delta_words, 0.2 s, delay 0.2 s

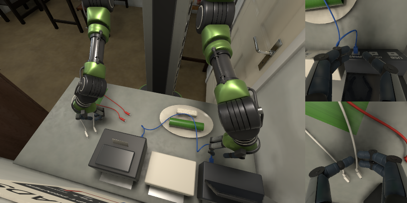R -281 622 314, 0 100 0, 97 0 23, 7, tips 0 -13 130, 12 11 131, -12 12 131. L 242 529 133, -11 99 -1, 93 10 -36, 29, tips 0 24 146, 12 -22 147, -12 -22 147. Base. Camera 635, 0 83 55, 100 0 0

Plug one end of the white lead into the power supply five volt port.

R right 0 close 7t500508500i500493500m500492500 L left 6 up 1 away 3 tipleft 1 open 10t500508500i500492500m500492500 B500500500
